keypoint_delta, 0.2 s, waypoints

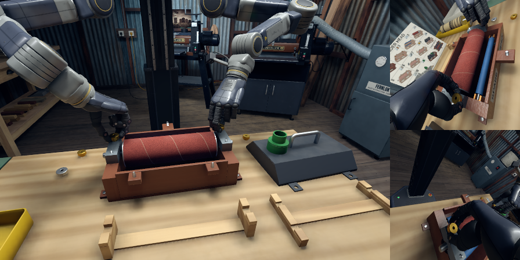R -221 279 478, 0 100 0, 63 -1 78, 18, tips 15 30 124, 25 63 125, 6 63 125, -10 41 57, -22 41 52. L 74 279 536, 0 100 1, 55 -1 84, 18, tips 16 -31 124, 24 -63 125, 5 -64 125, -9 -41 58, -21 -41 52. Base. Camera 397, 0 48 88, 100 0 0

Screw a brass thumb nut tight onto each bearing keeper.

R500499500506500515496501484t502516495i498492498m500491497r500501499l500501499 L502499500495501483502501514t500485495i498508497m501508497r499499499l500500500 B500500500
